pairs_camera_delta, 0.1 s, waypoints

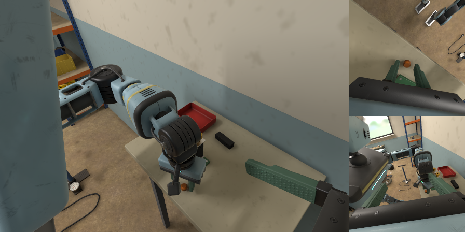R 60 98 209, -66 -20 73, 71 -51 50, 110. L 28 196 552, 8 74 67, -90 -24 37, 38. Base. Camera 541, -7 -74 -67

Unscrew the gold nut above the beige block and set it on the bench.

R: position x=+0 y=+0 z=+0 | L: position x=-2 y=-22 z=-20 rotation rx=+0.1 ry=-0.3 rz=-0.5 grip=-3 | base forward=-1 left=+0 turn_left=+0.0
